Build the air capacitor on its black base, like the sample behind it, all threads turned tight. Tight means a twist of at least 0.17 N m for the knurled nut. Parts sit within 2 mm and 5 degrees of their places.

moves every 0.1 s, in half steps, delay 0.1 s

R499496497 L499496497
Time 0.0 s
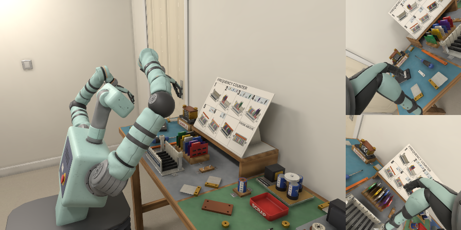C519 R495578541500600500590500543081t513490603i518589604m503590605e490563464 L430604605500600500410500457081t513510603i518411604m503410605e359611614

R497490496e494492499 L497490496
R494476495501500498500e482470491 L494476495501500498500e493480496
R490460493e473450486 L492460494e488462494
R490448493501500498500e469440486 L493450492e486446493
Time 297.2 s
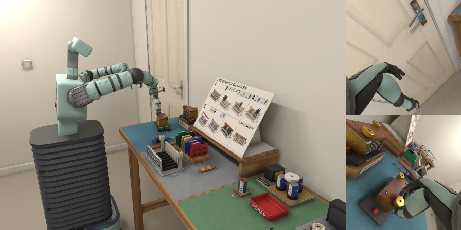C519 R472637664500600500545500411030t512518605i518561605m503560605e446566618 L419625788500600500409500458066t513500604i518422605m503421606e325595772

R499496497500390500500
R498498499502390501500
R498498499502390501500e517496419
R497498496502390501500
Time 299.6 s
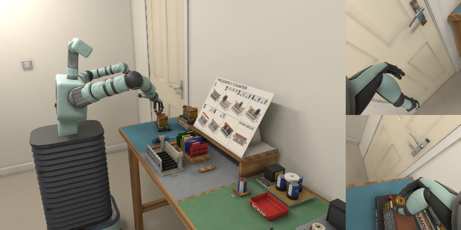C519 R472637664499600500569501572018t512524604i519555606m503554605e450565578 L419625788500600500409500457066t513500604i518422605m503421606e325596772

R501498498500610500500i499488496m501494498
R499498497499612497500t502516495
R499498497499614497500
R499498497500614500500t503516495m500495498
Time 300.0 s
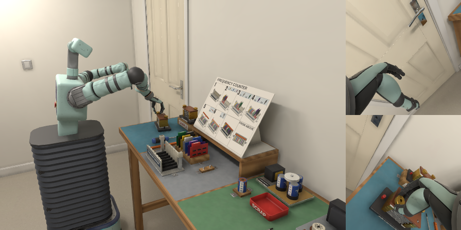C519 R472638664500600500600500496018t512523604i519554605m504554605e450562596 L419625788500600500409500457066t513500604i518422605m503421606e325596772

R500498496500612500500
R498498495498612499500
R498498495498614499500
R497498496500612500500
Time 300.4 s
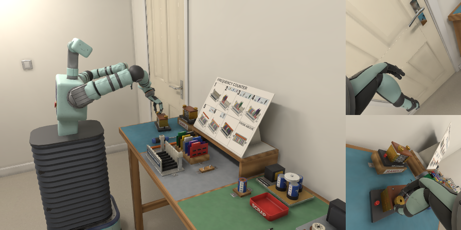C519 R472638664500600500562500422018t512523604i519554605m504553605e447564615 L419625788500600500409500457066t513500604i518422605m503421606e325596772

R497496496500610500500
R498498495500612500500
R497498496500612500500
R497498496500610500500
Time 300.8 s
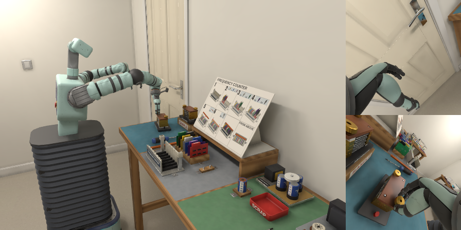C519 R472638664500600500481500402018t512523604i519554605m503553605e444572625 L419625788500600500409500457066t513500604i518422605m503421606e325595772

R497498496500610500500
R496498495503610499500
R496498495503610499500e526548462
R496498495500610500500
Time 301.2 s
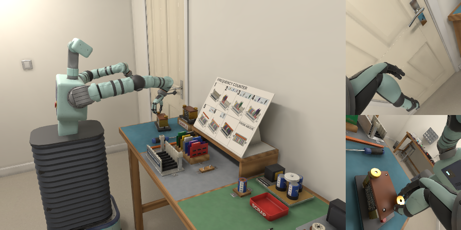C519 R472638664500600500414501449018t513523604i519554605m503553605e447582621 L419625788500600500409500458066t513500604i518422605m503421606e325595772

R496498495500610500500
R497498496500612500500
R497498496500612500500
R497498496501612498500t504517495e510570393
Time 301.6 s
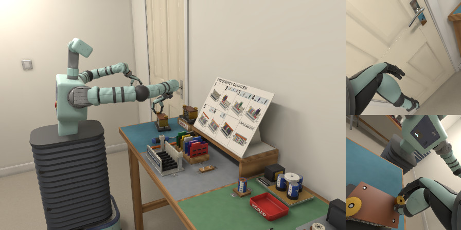C519 R472638664500600499405501530018t512523604i519554605m503553605e454593601 L419625788500600500409500458066t513500604i518422605m503421606e325595772

R496498498503614499500
R496498498503614499500
R499498497503612499500
R499498497503604499500
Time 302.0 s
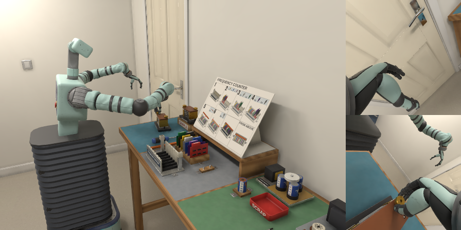C519 R472638664500600499461501592018t513524604i519554605m503553605e452605580 L419625788500600500409500458066t513500604i518422605m503421606e325595772

R496496498503564499500
R496496498503522499500
hold
hold
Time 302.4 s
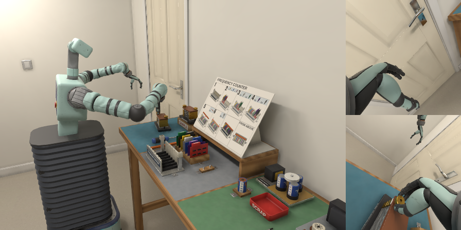C519 R472638664499600500490500599018t513524604i519554605m503554605e451608574 L419625788500600500409500458066t513500604i518422605m503421606e325596772

hold
hold
R496498498501498498500t502508498i499494498m500497499
R496498498500494500500t500501500i500500501m500499500
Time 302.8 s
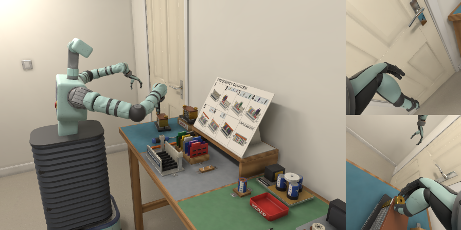C519 R472638664500600500489500599018t513524604i519554605m503554605e451608574 L419625788500600500409500458066t513500604i518422605m503421606e325596772

R496496498500482500500t500499500i500501500m500501500
R496498498500464500500t500498500i500501500m500502500
R498498499498432499500t500498500i500502500m500503500
R498498499498402499500t500498500i500503500m500503500
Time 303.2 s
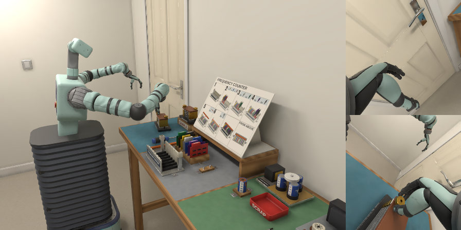C519 R472638664500600499460501591023t513521605i519556606m503556605e452605579 L419625788500600500409500457066t513500604i518422605m503421606e325596772

R498498499500390500500t500496500i500504500m500505500
R498496499500388500500t500497500
R497496496500388500500t500498500i499502500m500502500
R497496496500388500500
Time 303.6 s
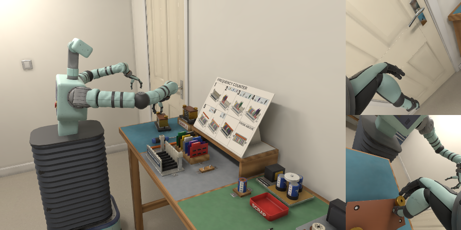C519 R472638664499600500405500531030t513518605i519560606m503560605e454593600 L419625788500600500409500457066t513500604i518422605m503421606e325596772

R497494496501388498500
R497494496499388497500
R497496496499388497500
R498496495499386497500
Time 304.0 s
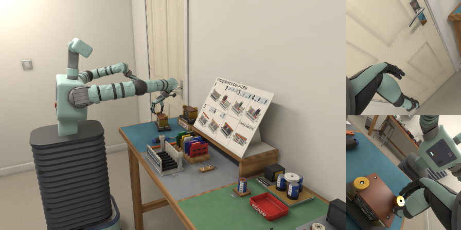C519 R471638664499600501414500450030t513518605i518560606m503560605e448582621 L419625788500600500409500457066t513500604i518422605m503421606e325595772

R498496495499386497500
R499498493498386499500
R499498493498388499500
R498498495498388499500e501464480
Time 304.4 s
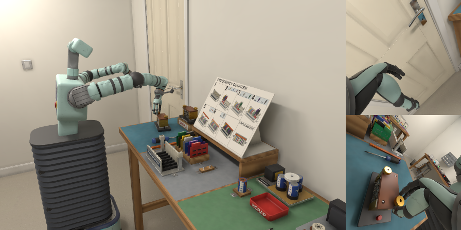C519 R472638664500600500482500402030t513518605i518560606m503560605e444572625 L419625788500600500409500458066t513500604i518422605m503421606e325595772

R499498497500388500500
R499498497500390500500
R499498497501390498500
R499496497500390500500e515478436
